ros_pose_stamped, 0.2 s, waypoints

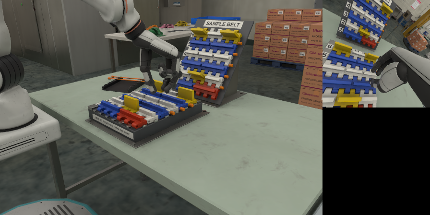R 427 -371 128, -2 1 -100, 93 -36 -2, 21, tips 21 45 177, 34 87 178, 9 87 178, -14 57 94, -30 55 85. Base. Camera -164 -1003 402, 64 68 -37, 72 -69 -3
pose: {position: {x: 0.4271, y: -0.3713, z: 0.1280}, orientation: {x: -0.825, y: -0.565, z: 0.005, w: 0.007}}
gripper: {position: 0.0208}
thumb: {thumb_x: 0.0213, thumb_y: 0.0453, thumb_z: 0.1767}
index: {index_x: 0.0338, index_y: 0.0875, index_z: 0.1784}
middle: {middle_x: 0.0089, middle_y: 0.0872, middle_z: 0.1777}
ring: {ring_x: -0.0138, ring_y: 0.0574, ring_z: 0.0935}
little: {little_x: -0.0303, little_y: 0.0552, little_z: 0.0850}
base: {forward: 0.0000, left: 0.0000, turn_left: 0.000}

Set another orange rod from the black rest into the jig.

pose: {position: {x: 0.4336, y: -0.3428, z: 0.1266}, orientation: {x: -0.863, y: -0.505, z: 0.004, w: 0.007}}
gripper: {position: 0.0209}
thumb: {thumb_x: 0.0213, thumb_y: 0.0451, thumb_z: 0.1767}
index: {index_x: 0.0340, index_y: 0.0883, index_z: 0.1787}
middle: {middle_x: 0.0088, middle_y: 0.0872, middle_z: 0.1776}
ring: {ring_x: -0.0139, ring_y: 0.0575, ring_z: 0.0929}
little: {little_x: -0.0301, little_y: 0.0552, little_z: 0.0850}
base: {forward: -0.0001, left: -0.0001, turn_left: 0.000}
